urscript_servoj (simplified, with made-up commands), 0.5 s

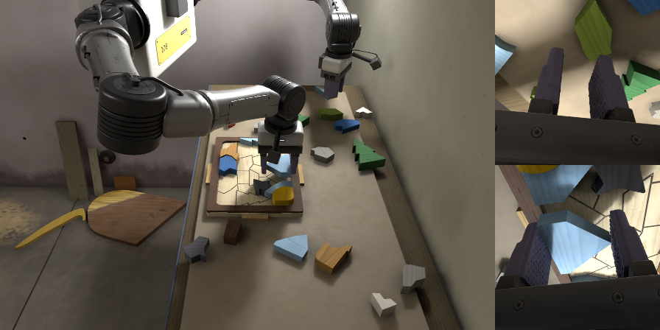R joints 93 55 -107 117 -95 77 -45, 454 -263 65, 0 0 -100, -96 -30 0, 55. L joints 89 27 -96 98 89 -84 57, 523 85 94, 0 0 -100, -23 -97 0, 27. Torso joints 413. Base. Camera 622 -1013 653, -24 75 -61, 95 30 0
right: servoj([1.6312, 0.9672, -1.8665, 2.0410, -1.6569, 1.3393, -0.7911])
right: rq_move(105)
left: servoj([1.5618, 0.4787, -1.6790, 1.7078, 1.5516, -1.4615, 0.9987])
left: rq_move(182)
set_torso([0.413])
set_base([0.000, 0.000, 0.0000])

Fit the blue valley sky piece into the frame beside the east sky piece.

right: servoj([1.6045, 0.9657, -1.8722, 2.0302, -1.6747, 1.3144, -0.7960])
right: rq_move(121)
